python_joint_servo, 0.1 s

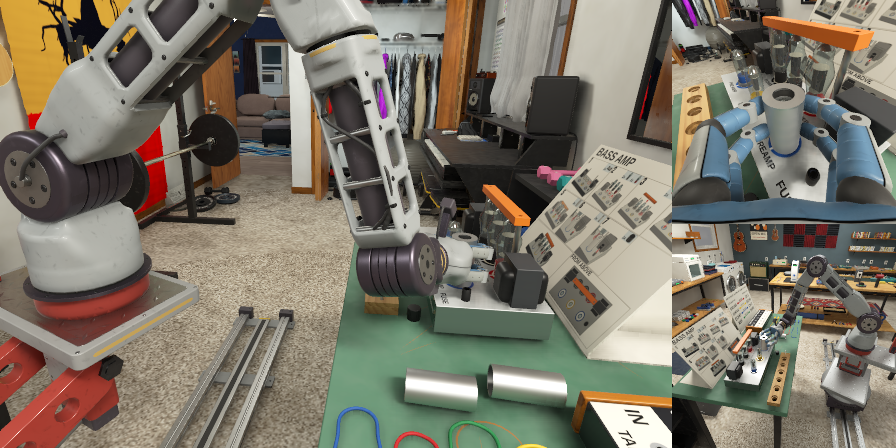R joints 79 46 117 104 68 -73, 624 -507 112, 95 -14 -29, -15 -99 0, 34, tips 18 -24 146, 18 25 146, -18 25 146, -18 -25 146. Torso joints 386. Camera -29 -609 391, 83 44 -34, 47 -88 1
arm.servo_j([1.371, 0.802, 2.040, 1.816, 1.190, -1.267])
arm.gripper.move(0.034)
arm.move_thumb(0.018, -0.024, 0.146)
arm.move_index(0.018, 0.025, 0.146)
arm.move_middle(-0.018, 0.025, 0.146)
arm.move_ring(-0.018, -0.025, 0.146)
torso.move(0.386)

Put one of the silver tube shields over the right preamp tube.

arm.servo_j([1.367, 0.813, 2.037, 1.820, 1.182, -1.277])
arm.gripper.move(0.019)
arm.move_thumb(0.018, -0.002, 0.136)
arm.move_index(0.018, -0.008, 0.131)
arm.move_middle(-0.018, -0.010, 0.130)
arm.move_ring(-0.018, 0.010, 0.130)
